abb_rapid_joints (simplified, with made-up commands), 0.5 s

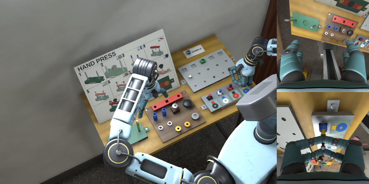R joints -12 86 -7 120 -87 60 39, 379 -300 36, 10 36 -93, -97 24 -1, 0, tips 19 -6 109, 19 7 109, -19 7 109, -19 -6 110. L joints 106 36 -90 97 -76 97 -28, 465 120 244, 0 0 -100, 0 -100 0, 112, tips 19 66 131, 19 -66 131, -19 -66 131, -19 66 131. Torso joints 677. Base. Camera -139 514 1458, 47 -27 -84, -64 -77 -11
T_ROB_R: MoveAbsJ [-11.9,85.6,-7.4,120.0,-86.6,60.4,39.0], v10, fine, tool0;
T_ROB_R: g_MoveTo 0.0;
T_ROB_R: Set_thumb [18.6,-5.7,108.6];
T_ROB_R: Set_index [18.6,6.6,108.6];
T_ROB_R: Set_middle [-18.6,6.9,109.3];
T_ROB_R: Set_ring [-18.6,-6.3,109.6];
T_ROB_L: MoveAbsJ [106.2,36.0,-90.4,97.4,-75.8,97.3,-27.6], v10, fine, tool0;
T_ROB_L: g_MoveTo 111.7;
T_ROB_L: Set_thumb [18.6,66.1,131.0];
T_ROB_L: Set_index [18.6,-66.1,131.0];
T_ROB_L: Set_middle [-18.6,-66.1,131.0];
T_ROB_L: Set_ring [-18.6,66.1,131.0];
Set_torso [677.1];
Set_base [0.0,0.0,0.0];

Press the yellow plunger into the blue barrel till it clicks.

T_ROB_R: MoveAbsJ [-9.5,81.3,-10.0,118.5,-89.9,62.5,38.5], v40, fine, tool0;
T_ROB_R: Set_thumb [18.6,-0.8,105.4];
T_ROB_R: Set_index [18.6,-0.4,103.4];
T_ROB_R: Set_middle [-18.6,-1.2,103.4];
T_ROB_R: Set_ring [-18.6,1.7,103.5];
T_ROB_L: MoveAbsJ [106.1,35.5,-90.5,96.6,-75.8,97.4,-27.9], v10, fine, tool0;
Set_torso [676.2];
Set_base [-0.1,0.0,0.0];
